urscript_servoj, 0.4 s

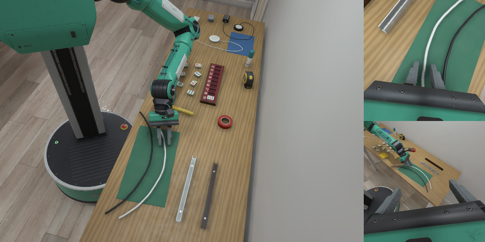R joints 55 40 -28 102 -71 86 -58, 578 -158 1224, -2 85 -53, 94 19 28, 110. L joints -15 47 -17 125 21 -60 -152, 437 307 817, 54 -11 -83, -21 -98 0, 25. Torso joints 718. Camera 978 116 1695, -56 26 -79, 34 94 8
servoj([0.9538, 0.7049, -0.4899, 1.7723, -1.2435, 1.4996, -1.0201]) # right
rq_move(0) # right
servoj([-0.2702, 0.8239, -0.2999, 2.1902, 0.3696, -1.0391, -2.6503]) # left
rq_move(196) # left
set_torso([0.718])

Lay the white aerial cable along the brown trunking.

servoj([0.9546, 0.7041, -0.4906, 1.7717, -1.2439, 1.4998, -1.0198]) # right
servoj([-0.2703, 0.8250, -0.3000, 2.1879, 0.3728, -1.0370, -2.6514]) # left
rq_move(254) # left
